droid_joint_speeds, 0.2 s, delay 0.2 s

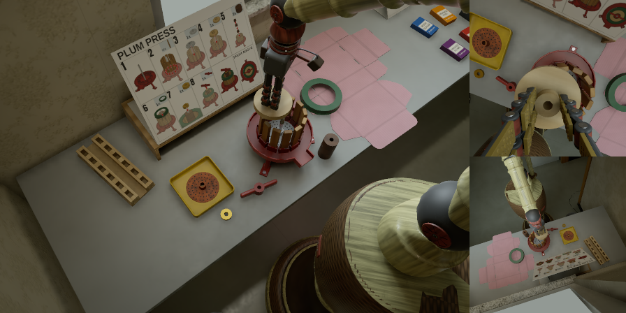R joints 38 1 26 106 1 47 -24, 408 -292 1072, 0 1 -100, -26 -97 -1, 33. Torso joints 266. Base. Camera 399 301 1831, 8 -46 -88, -98 -21 2

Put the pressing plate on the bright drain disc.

[0.16, -0.02, 0.01, 0.03, -0.04, -0.02, -0.13, 0.82, 0.000, 0.000, 0.000, 0.00]
